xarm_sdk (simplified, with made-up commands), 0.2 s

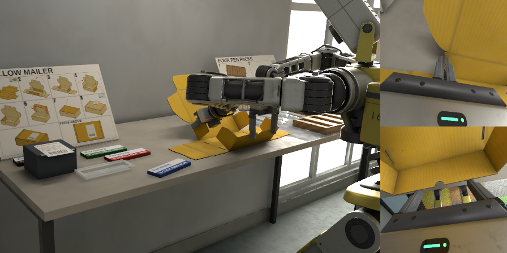R 379 10 63, -3 0 -100, 4 -100 -1, 107. L 597 141 59, 80 2 -60, 3 -100 0, 3. Base. Camera -578 1168 474, 74 -63 -26, -64 -77 4
right.set_servo_cartesian([378.8, 10.0, 62.5, -179.7, 1.9, 2.2])
right.set_gripper_position(831)
left.set_servo_cartesian([596.6, 140.5, 58.6, 179.8, -53.0, 1.8])
left.set_gripper_position(22)
base.move(0.0, 0.0, 0.0)

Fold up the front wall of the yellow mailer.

right.set_servo_cartesian([402.9, 9.8, 65.8, -180.1, 1.3, 1.1])
right.set_gripper_position(832)
left.set_servo_cartesian([593.0, 137.3, 57.6, 179.7, -52.2, 1.2])
left.set_gripper_position(29)
